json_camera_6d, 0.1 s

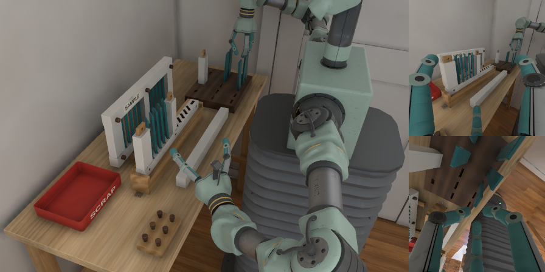R 158 -350 1543, -7 86 50, 93 24 -27, 26, tips 0 -21 146, 18 11 147, -18 10 147. L -12 61 981, -31 -63 71, 84 -53 -10, 142, tips 0 82 147, 71 -41 147, -71 -41 147. Base. Camera 847, 2 -79 -61
{"right": {"position": [0.158, -0.350, 1.543], "rotation": [0.355, -0.444, 0.823, 0.932, 0.238, -0.273], "gripper": 0.026, "thumb": [0.000, -0.021, 0.146], "index": [0.018, 0.011, 0.147], "middle": [-0.018, 0.010, 0.147]}, "left": {"position": [-0.012, 0.061, 0.981], "rotation": [-0.442, -0.564, -0.698, 0.841, -0.531, -0.103], "gripper": 0.142, "thumb": [0.000, 0.082, 0.147], "index": [0.071, -0.041, 0.147], "middle": [-0.071, -0.041, 0.147]}, "base": [0.000, 0.000, 0.000]}

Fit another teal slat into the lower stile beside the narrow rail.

{"right": {"position": [0.167, -0.345, 1.564], "rotation": [0.351, -0.445, 0.824, 0.933, 0.235, -0.271], "gripper": 0.027, "thumb": [0.000, -0.021, 0.147], "index": [0.018, 0.010, 0.147], "middle": [-0.018, 0.010, 0.147]}, "left": {"position": [-0.012, 0.061, 0.981], "rotation": [-0.443, -0.563, -0.698, 0.840, -0.532, -0.104], "gripper": 0.142, "thumb": [0.000, 0.082, 0.147], "index": [0.071, -0.041, 0.147], "middle": [-0.071, -0.041, 0.147]}, "base": [0.000, 0.000, 0.000]}
